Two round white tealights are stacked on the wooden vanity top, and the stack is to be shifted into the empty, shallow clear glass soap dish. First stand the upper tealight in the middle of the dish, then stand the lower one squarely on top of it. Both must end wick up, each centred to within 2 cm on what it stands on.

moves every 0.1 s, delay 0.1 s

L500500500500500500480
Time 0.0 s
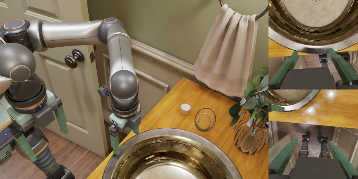C545 R450629325500600499439499421080e392584287 L493663350500600500438500421080e481612420

L504498505499499499500
L510495512499498497500
L518492523498496495500
L526490532496495493500
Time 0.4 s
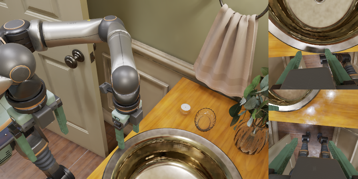C545 R450629325500600499439499421080e392584287 L496662353503600499440501420060e481611423

L532492538495494492500
L535495540495493491500
L536498540495493490500
L537502539496493490500
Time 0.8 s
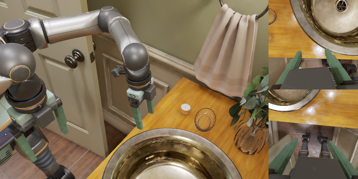C545 R450629325500600499439499421080e392584287 L510659369516598492448501414060e478611439

L538506538496493490500
L539510538495493491500
L539514536495493491500
L539516534496493491500
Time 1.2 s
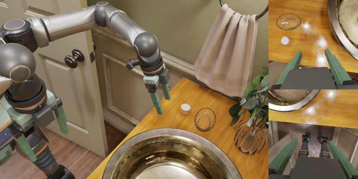C545 R450629325500600500439499421080e392584287 L526662386530594488458502409060e472614453

L539519533496494491500
L538522532496494491500
L535526530496494492500
L530529526497496494500
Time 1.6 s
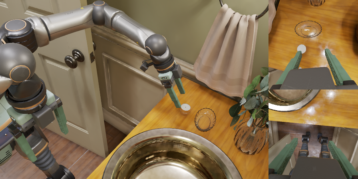C545 R450629325500600499439499421080e392584287 L543671400543589485467501406060e467616460

L523527520
L514520513499499499500
L507512506
L502505502
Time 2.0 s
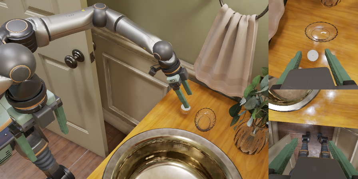C545 R450629325500600499439499421080e392584287 L552681408547587484470499405060e467619460

L501501500
hold
hold
L498505500
L497513502
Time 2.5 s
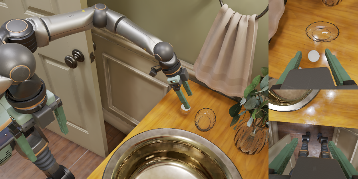C545 R450629325500600499439499421080e392584287 L552682408547587484470499405060e467619460

L497519503
L497521502
L498519501e502500498
L499516501
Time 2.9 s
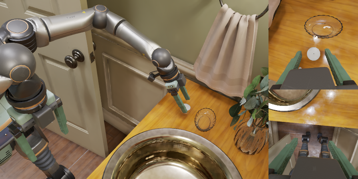C545 R450629325500600499439499421080e392584287 L550690409547587485470500405060e467620460

L500509500
hold
hold
L500500500501500500475
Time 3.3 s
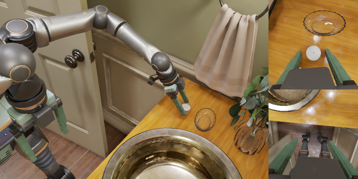C545 R450629325500600499439499421080e392584287 L550694409547587484470499405060e467620459

hold
hold
hold
hold
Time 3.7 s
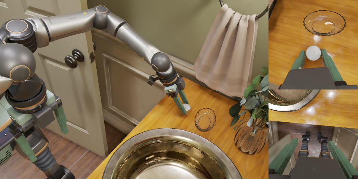C545 R450629325500600499439499421080e392584288 L551694409547587485470500405038e467620459

hold
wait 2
L501491499
L503482497
L513479488
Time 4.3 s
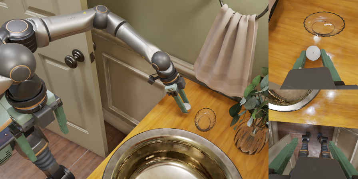C545 R450629325499600499439499421080e392584287 L551691408547587485470500405037e467620459

L524483479
L530491473
L531498473
L524501478
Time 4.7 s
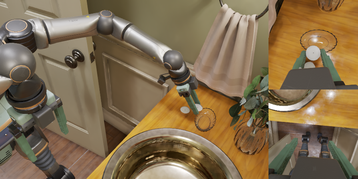C545 R450629325500600499439499421080e392584287 L561685399547587485469500405037e473621450

L516501485
L508501493
hold
hold
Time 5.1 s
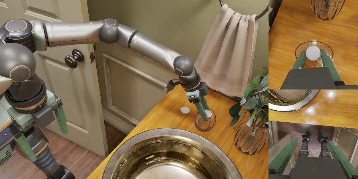C545 R450629325500600499439499421080e392584288 L567686394547587485470500405037e477622438

hold
L500500500
hold
L500504500
L500513499
L500518499
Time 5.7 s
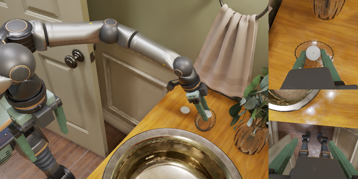C545 R450629325500600499439499421080e392584287 L567687394547587485470500405037e477623438

L500518500
L500513500
L500507500
L500503500499500500510
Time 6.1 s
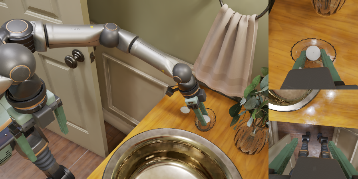C545 R450629325500600499439499421080e392584287 L567694394547587485470500405037e477625437

hold
hold
hold
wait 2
L496492502
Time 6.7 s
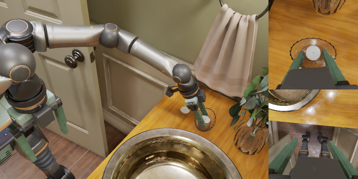C545 R450629325500600499439499421080e392584287 L567694394547587484470500405047e477626437

L490484504
L482478511501500501500
L476479517501500502513
L473489525501500504500
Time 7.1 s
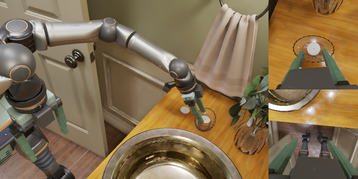C545 R450629325499600499439499421080e392584288 L563688396547587485470500405047e476623443

L474499529502500505500
L479504524501500505500
L486504516501500504500
L493502508
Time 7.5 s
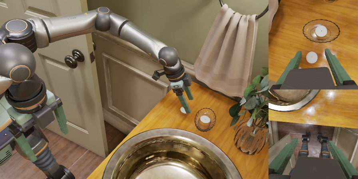C545 R450629325499600499439499421080e392584287 L552686407542590487470500405060e470620456

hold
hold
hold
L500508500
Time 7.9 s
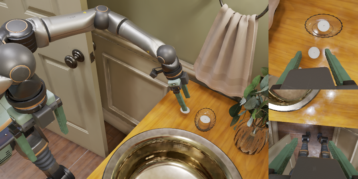C545 R450629325500600499439499421080e392584288 L550687409540591487470500405060e469620457

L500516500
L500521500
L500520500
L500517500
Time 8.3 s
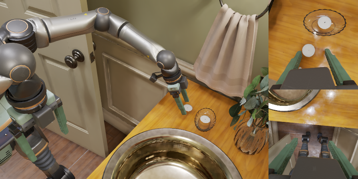C545 R450629325500600499439499421080e392584288 L550693409540591487470500405060e469621456

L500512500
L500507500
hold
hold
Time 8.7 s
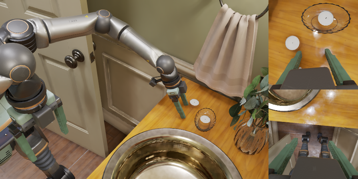C545 R450629325500600499439499421080e392584287 L550698409540591487470500405060e470623455

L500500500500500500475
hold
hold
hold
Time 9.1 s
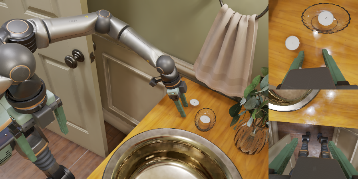C545 R450629325500600499439499421080e392584287 L550698409540591487470500405042e470623455

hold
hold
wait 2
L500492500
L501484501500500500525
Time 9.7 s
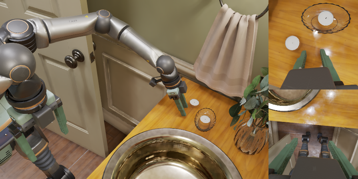C545 R450629325500600499439499421080e392584287 L550698409540591487470500405035e470623455

L506477505
L511476511
L518483518
L521492521
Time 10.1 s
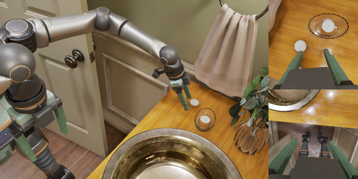C545 R450629325500600499439499421080e392584287 L554688412540591487470500405059e469621456

L519496517
L513497512e503497494
L507498505
hold
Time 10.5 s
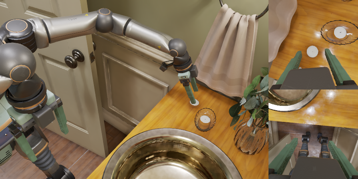C545 R450629325500600499439499421080e392584287 L561686419540591487470500405060e471620453

L500501500
hold
L500502501
L501508501
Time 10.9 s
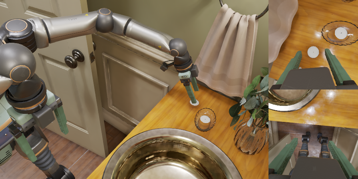C545 R450629325500600499439499421080e392583287 L561687419540591487470500405060e471620453

L502516500
L502520500
L501520501
L500517500
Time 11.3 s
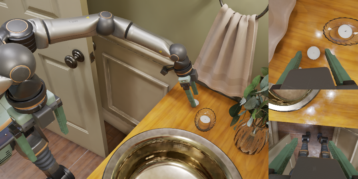C545 R450629325500600499439499421080e392583287 L562693419540591487470500405060e472622451

L500513500
L500507500
hold
hold
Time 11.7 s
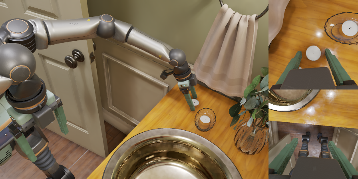C545 R450629325500600499439499421080e392583287 L562698419540591487470500405060e472624450

L500500500500500500475
hold
hold
hold
hold
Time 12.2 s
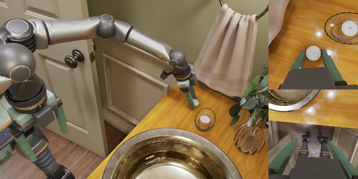C545 R450629325500600499439499421080e392583287 L562698419540591487470500405038e472624450

hold
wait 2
L500491500
L500481499
L501470494
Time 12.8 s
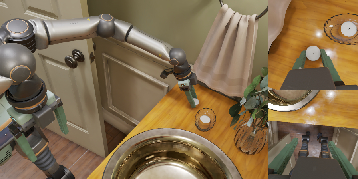C545 R450629325499600499439499421080e392583287 L562695419540591487470500405037e472624450

L502466486
L506473472
L508484460
L509493457
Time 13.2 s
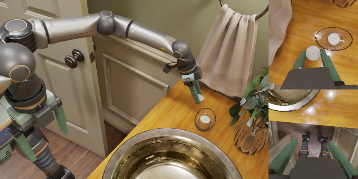C545 R450629326500600499439499421080e392583287 L563683410540591487470500405037e474620448

L509498461
L506500470
L504500479
L502500490
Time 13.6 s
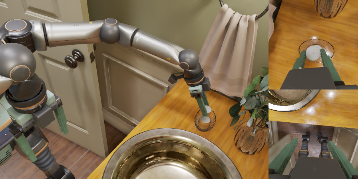C545 R450629325500600499439499421080e392583287 L567682395540591488470500405037e478621436

hold
hold
L501508500
L501516500
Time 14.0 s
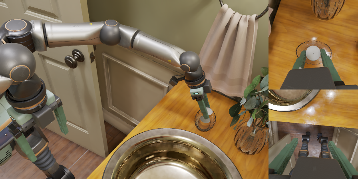C545 R450629325500600499439499421080e392583287 L567683394540591487470500405037e479621433

L501518499
L500515500
L500509500
L500505500500500500513
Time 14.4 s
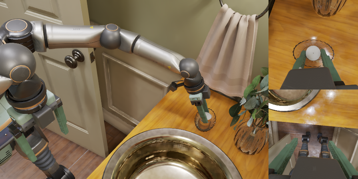C545 R450629325500600499439499421080e392583287 L567690394540591488470500405037e479624431

hold
hold
hold
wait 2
L497493501
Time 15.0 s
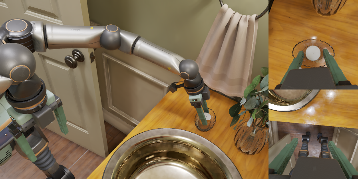C545 R450629325500600499439499421080e392583287 L567690394540591487470500405050e479624431

L493485502
L489476504
L486470505
L486467505
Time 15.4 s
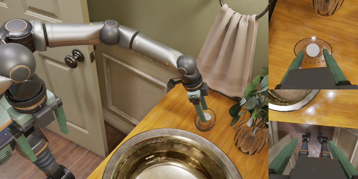C545 R450629325499600499439499421080e392583287 L564684394541591488470500405050e478621436

L487469504
L490477503
L493485503
L496493501
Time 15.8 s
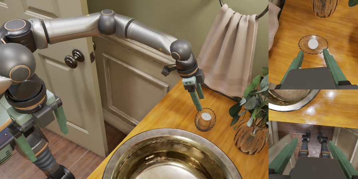C545 R450629325499600499439499421080e392583287 L559672396541591487470500405050e476617444

hold
hold
hold
hold
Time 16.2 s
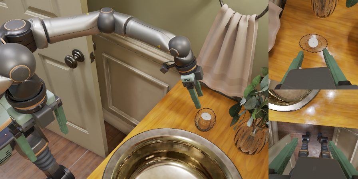C545 R450629325499600499439499421080e392583287 L558670397540591488470500405050e475616445

hold
hold
hold
hold
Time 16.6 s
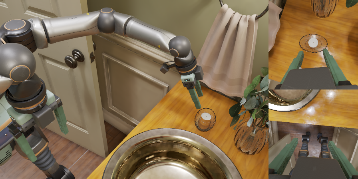C545 R450629325500600499439499421080e392583287 L558670396540591487470500405050e475616445

hold
